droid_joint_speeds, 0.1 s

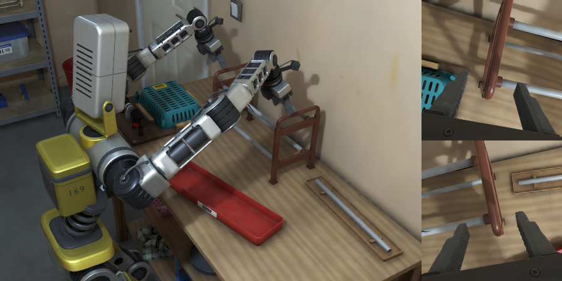R joints 123 6 -122 46 -61 73 -145, 644 -90 314, 42 1 -91, 0 -100 -2, 61. L joints 94 31 -52 52 60 -97 13, 648 309 309, 45 -2 -90, 0 -100 2, 60. Torso joints 362. Base. Camera -348 -1240 1200, 44 70 -56, 85 -53 0

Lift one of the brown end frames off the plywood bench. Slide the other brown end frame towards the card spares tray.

[-0.03, -0.03, 0.00, -0.06, 0.00, 0.00, -0.03, 0.45, 0.00, -0.01, 0.00, -0.03, 0.00, 0.01, -0.02, 0.45, 0.000, 0.000, 0.000, 0.00]
